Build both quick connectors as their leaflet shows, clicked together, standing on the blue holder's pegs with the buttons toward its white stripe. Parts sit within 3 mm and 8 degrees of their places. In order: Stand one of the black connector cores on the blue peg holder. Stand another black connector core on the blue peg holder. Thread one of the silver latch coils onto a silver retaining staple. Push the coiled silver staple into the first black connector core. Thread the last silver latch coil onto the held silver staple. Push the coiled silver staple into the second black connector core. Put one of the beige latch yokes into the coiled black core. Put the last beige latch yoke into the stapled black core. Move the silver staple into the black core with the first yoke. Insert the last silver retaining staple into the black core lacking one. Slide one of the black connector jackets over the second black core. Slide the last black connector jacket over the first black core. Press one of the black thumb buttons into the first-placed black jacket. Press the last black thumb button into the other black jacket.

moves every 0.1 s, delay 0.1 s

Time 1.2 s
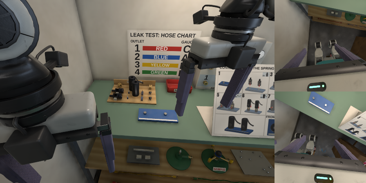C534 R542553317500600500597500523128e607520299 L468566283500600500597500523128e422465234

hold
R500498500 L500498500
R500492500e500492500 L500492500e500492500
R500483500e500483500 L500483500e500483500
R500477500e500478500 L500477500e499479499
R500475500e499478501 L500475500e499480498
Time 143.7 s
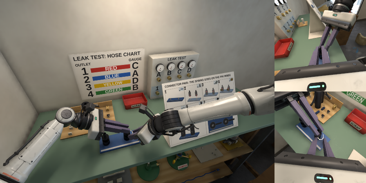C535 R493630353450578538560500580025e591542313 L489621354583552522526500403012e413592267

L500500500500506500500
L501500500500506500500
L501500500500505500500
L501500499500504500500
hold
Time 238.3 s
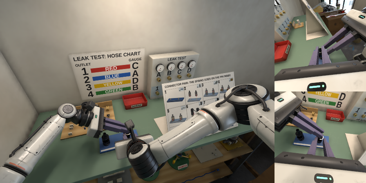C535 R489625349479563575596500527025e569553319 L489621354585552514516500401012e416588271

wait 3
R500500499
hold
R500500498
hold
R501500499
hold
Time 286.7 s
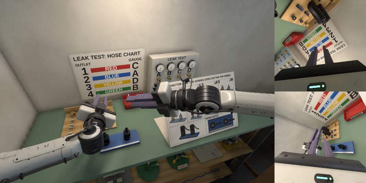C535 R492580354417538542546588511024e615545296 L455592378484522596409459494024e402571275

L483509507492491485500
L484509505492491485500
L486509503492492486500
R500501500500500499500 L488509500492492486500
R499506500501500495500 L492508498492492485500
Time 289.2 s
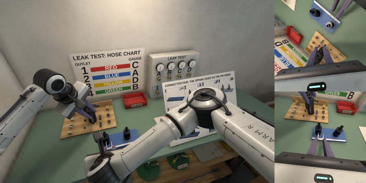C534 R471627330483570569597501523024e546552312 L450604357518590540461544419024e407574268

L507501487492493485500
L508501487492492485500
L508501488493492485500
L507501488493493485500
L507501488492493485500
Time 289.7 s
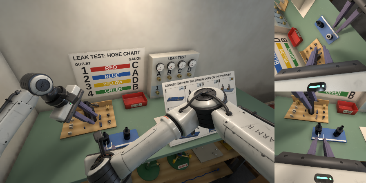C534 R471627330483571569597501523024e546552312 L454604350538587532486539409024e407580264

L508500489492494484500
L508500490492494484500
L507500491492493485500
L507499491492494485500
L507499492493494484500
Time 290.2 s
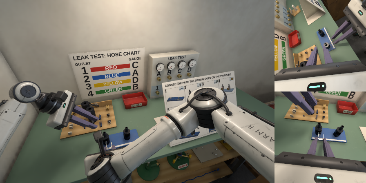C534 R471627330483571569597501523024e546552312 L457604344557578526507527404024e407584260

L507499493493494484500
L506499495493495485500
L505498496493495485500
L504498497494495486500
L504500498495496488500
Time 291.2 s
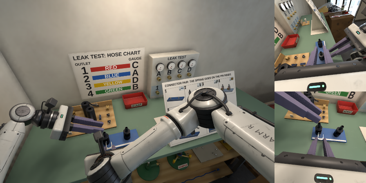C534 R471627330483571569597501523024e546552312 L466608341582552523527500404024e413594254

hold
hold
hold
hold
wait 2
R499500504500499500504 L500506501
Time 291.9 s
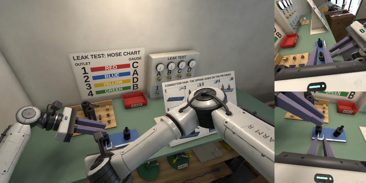C534 R471627330483571569597501523024e546552312 L467610342582552523527500404024e413595253

R498500508500498500500 L499511501
R498500510500498500500 L499512500
R498500510500498500500 L500509500500499500500
R498500509500498500500 L500508500
R498500508500498500500 L500508500
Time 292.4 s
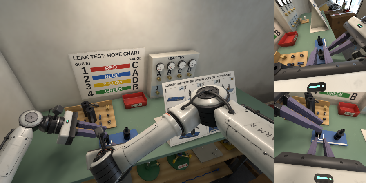C534 R470627335481571568596501527025e548551313 L467615342582552524528500404024e414596252

R499500505500498500500 L500506500
hold
hold
L500500500500500500493
R500500500
hold
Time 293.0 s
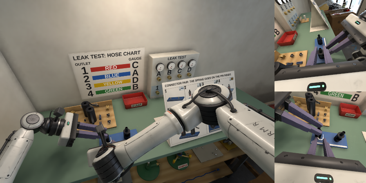C534 R470627336479571568596501529025e549550313 L467617342582552524528500404024e414596252

hold
L500499500501500500493
hold
L500500500500500500496
hold
L500500500500500500496
hold
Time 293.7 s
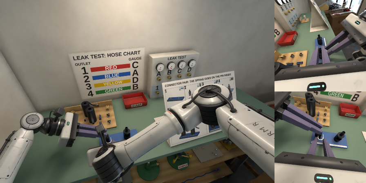C534 R470627336479571568596501528025e549550313 L467617342582552524528500404012e414596252

hold
R500500501
R500500502499499499500
R500499502498499499500
R499499502498499500500
R499500502498498500500
hold
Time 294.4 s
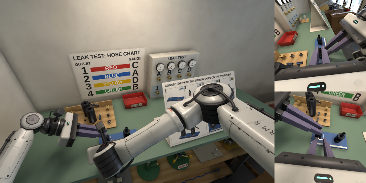C534 R469627337479573565595501531025e550549314 L467617342582552524528500404012e414596252

R500499501
hold
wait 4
R499501500
hold
R500501501499499499500
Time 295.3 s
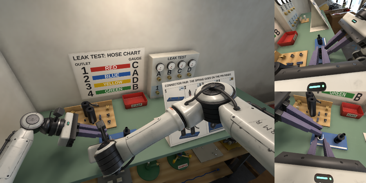C534 R469627337478573565595501531025e550549314 L467617342582552524528500404012e414596252

hold
R500499502
hold
hold
hold
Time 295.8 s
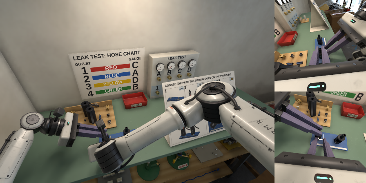C534 R469627338478574564595500532025e551548314 L467617342582552524528500404012e414596252

hold
hold
R500500500500498500500
R500500500500497500500
R501500501500496500500
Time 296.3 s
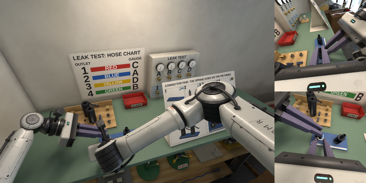C534 R469627338477574564594500534025e552548314 L467617342582552524528500404012e414596252

R501500501499496500500
R501500501499496500500
R500500500499497500500
R500500500500497500500
R500500501500496500500
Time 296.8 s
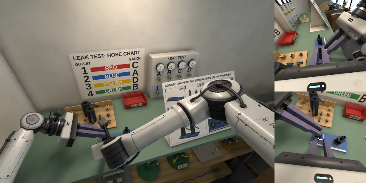C534 R469627338473574561592501540025e555547314 L467617342582552524528500404012e414596252

R501500501499496499500
R501500500499496499500
R501500500500497500500
R500500501500497500500
R500500501499496500500
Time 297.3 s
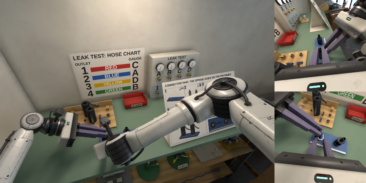C534 R470627338469575559589500546025e558546315 L467617342582552524528500404012e414596252

R501500500499496500500
R501500500499496500500
R500500501500497499500
R500500501500497499500
R500500500499496500500
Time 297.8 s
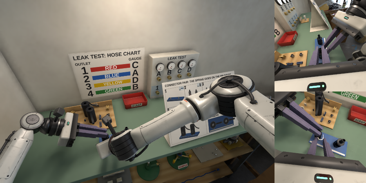C534 R470627339466576556585500552025e560544315 L467617342582552524528500404012e414596252

R500499500499496500500
R500499501500496500500
R500500501500497500500
R501501501500497500500
R501500501500496500500
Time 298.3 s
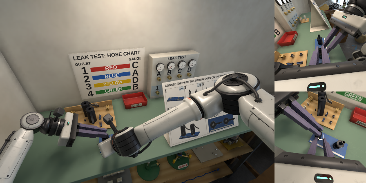C534 R470626339462576553582500558025e563543315 L467617342582552524528500404012e414596252

R500500501500496500500
R500500501500497500500
R501500501500497500500
R500500501500496500500
R500500500500496500500
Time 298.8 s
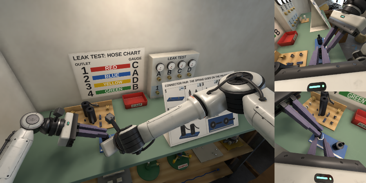C534 R470627340459576550578500563025e565542315 L467617342582552524528500404012e414596252

R500500500500496500500
R501500501500496500500
R501500501500497500500
R501500501500497500500
R500500500499496500500
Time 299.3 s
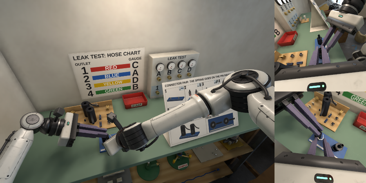C534 R471627340455576547573500569025e568541315 L467617342582552524528500404012e414596252

R500500501499497500500
R500500501500498500500
R500500500
hold
hold
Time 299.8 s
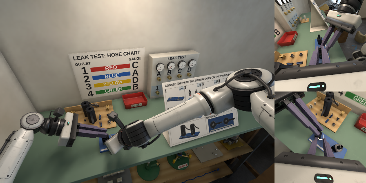C534 R471627340454576545570500572025e568540315 L467617342582552524528500404012e414596252

hold
R500500499500503500500
R500500498501505500500
R499500498501506500500
R499500498500507501500
R500500498500508501500
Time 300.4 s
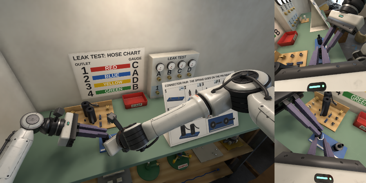C534 R470627339457576549575500566025e566542315 L467617342582552524528500404012e414596252

R500500499501508500500
R499501499501509500500
R499500499501509500500
R499500498501509500500
R499500498500509500500
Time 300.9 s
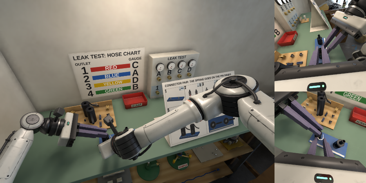C534 R470626339465575556585500553025e560545315 L467617342582552524528500404012e414596252

R498500498500509500500
R499500499501509500500
R499500498501509501500
R499500498501509501500
R499500498501508500500
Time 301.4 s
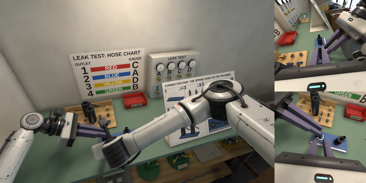C534 R470627338475574562593501538025e553548314 L467617342582552524528500404012e414596252

R499500499500506500500
R500500499500503500500
R500500499500501500500
hold
hold
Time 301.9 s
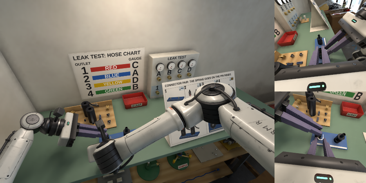C534 R469627337479574564595500530025e550549314 L467617342582552524528500404012e414596252

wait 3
R500500501499500500500
hold
R500500501498500499500
R500499501
hold
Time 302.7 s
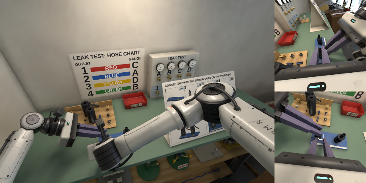C534 R469627337480576562595500530025e551549314 L467617342582552524528500404012e414596252

R500500501
R500500501
R500500501
hold
hold
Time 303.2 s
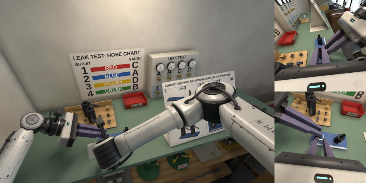C534 R469626338480576562595500530025e551549314 L467617342582552524528500404012e414596252

hold
hold
hold
R500500500499500500500
hold
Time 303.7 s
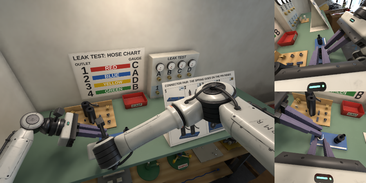C534 R469626338480576562595500530025e551549314 L467617342582552524528500404012e414596252

hold
hold
hold
R500500501499499500500
hold
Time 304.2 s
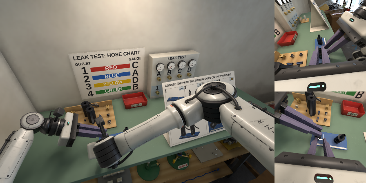C534 R469626338480576561595500531025e551549314 L467617342582552524528500404012e414596252

R500500500500499500500
hold
R500500500500499500500
R500500500500498500500
hold
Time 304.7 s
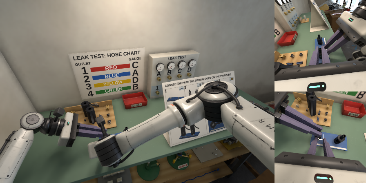C534 R469626338478577561594500533025e552548314 L467617342582552524528500404012e414596252

R500500501500499500500
hold
R500500500500499500500
R500500500
R500500500500499500500
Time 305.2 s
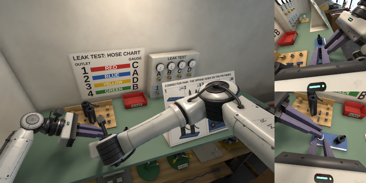C534 R469626338477577560594500535025e553548314 L467617342582552524528500404012e414596252

R500500500500498500500
R500500500
R500500500500499500500
R500500500500499500500
R500500500500499500500
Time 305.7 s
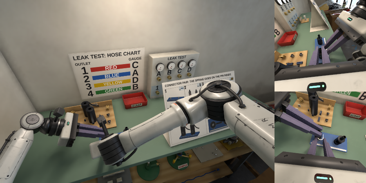C534 R469626338476577560593500537025e553548314 L467617342582552524528500404012e414596252

R500500500500499500500
R500500500500498500500
hold
hold
R500500500
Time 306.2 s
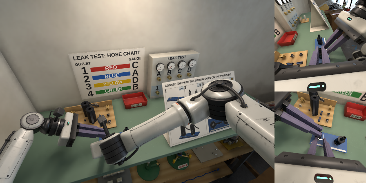C534 R469626338475577559592500539025e554547314 L467617342582552524528500404012e414596252

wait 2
R500500499500501500500
R501500497500502500500
R501500495500503500500
R502500493500503500500
R502500489500503500500
R502499486500504500500
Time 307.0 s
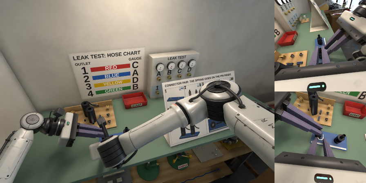C534 R470626336477577560594501535025e553548314 L467617342582552524528500404012e414596252

R502498486500504499500
R501497487500504499500
R498493491499504500500
R495489496498504499500
R494489501498503499500
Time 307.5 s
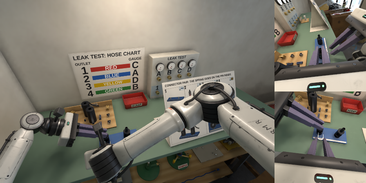C534 R470624329482577561596500528025e548548313 L467617342582552524528500404012e414596252

R494491503498503500500
R496495507
R496497510
R497499510
R498500508499500500500
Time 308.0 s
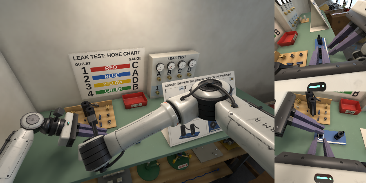C534 R467621332485579560597500524025e547546313 L467617342582552524528500404012e414596252

R498500507
R499500505
R499500503
hold
hold
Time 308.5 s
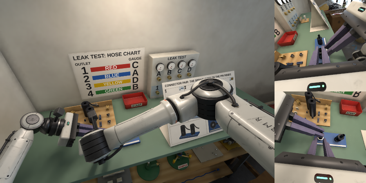C534 R467621335485579559597500524025e547546313 L467617342582552524528500404012e414596252

R500500499
hold
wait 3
R501499500
hold
R501499500
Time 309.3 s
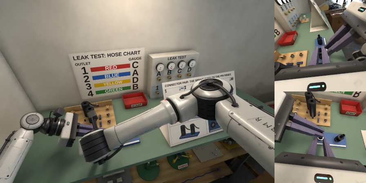C534 R467620335485579559597500524025e547546313 L467617342582552524528500404012e414596252

R501499499
hold
R501499499
hold
R500500499
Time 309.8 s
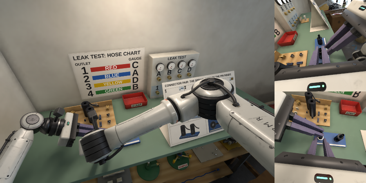C534 R467620335485579559597500524025e547546314 L467617342582552524528500404012e414596252

R500500499
hold
R500500499
hold
hold
